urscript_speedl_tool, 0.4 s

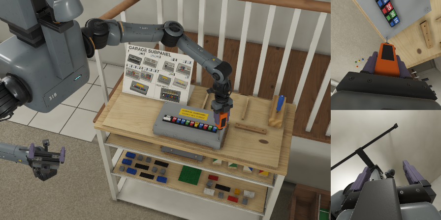R -447 1045 819, 31 -92 -22, 95 30 7, 94. L 242 1384 1255, 6 99 -14, 91 1 42, 46. Base. Camera 1625, -2 72 69, 100 3 0

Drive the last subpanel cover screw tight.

speedl(in_tool([0.000, 0.000, 0.000, 0.00, 0.00, 0.00]), a=5) # right
rq_move(0) # right
speedl(in_tool([0.001, 0.000, 0.002, 0.00, 0.00, 0.00]), a=5) # left
rq_move(156) # left
set_base([0.000, 0.000, 0.000])
